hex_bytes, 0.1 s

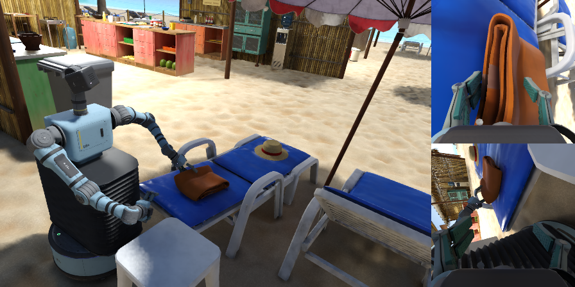R -251 931 1098, 19 47 86, -15 88 -45, 111. L -90 1031 1573, 67 74 9, 68 -56 -48, 81. Camera 1473, 3 46 89, 100 -7 0

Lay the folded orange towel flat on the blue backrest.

80080080080080080012C8BD7FB89080A8097F664B
